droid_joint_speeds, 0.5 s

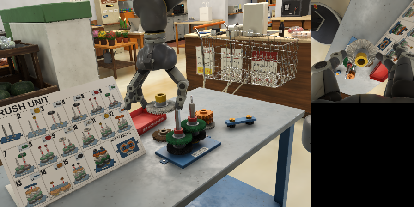R joints -45 24 2 94 -21 73 -18, 448 404 1022, 0 1 -100, 72 69 1, 85, tips 0 -58 176, 30 94 176, 0 50 178, -30 96 176. Torso joints 719. Base. Camera -225 771 1306, 83 -43 -35, -49 -87 -9

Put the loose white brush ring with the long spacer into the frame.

[0.09, -0.13, -0.23, 0.19, 0.11, -0.07, 0.70, 0.54, 0.000, 0.000, 0.000, 0.000, 0.000, 0.000, 0.000, 0.000, 0.000, 0.000, 0.000, 0.000, 0.000, 0.000, 0.000, 0.000]
